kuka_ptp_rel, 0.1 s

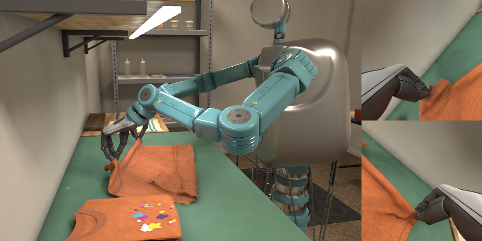R joints 80 14 -84 78 33 -63 63, 634 -13 48, 11 2 -99, 98 18 11, 0, tips 15 40 125, 22 50 126, 5 49 126. L joints 57 50 -45 98 36 -71 45, 614 324 89, 10 1 -99, -98 -14 -10, 0, tips 17 -41 125, 21 -48 125, 8 -51 127. Torso joints 255. Base. Camera 300 1142 414, 13 -96 -24, -99 -13 0

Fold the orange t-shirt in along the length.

R: PTP_REL {A1 -0.26, A2 0.64, A3 -0.12, A4 1.54, A5 -1.33, A6 -0.18, A7 0.94}
L: PTP_REL {A1 -1.07, A2 1.44, A3 0.41, A4 2.46, A5 0.00, A6 0.33, A7 0.54}
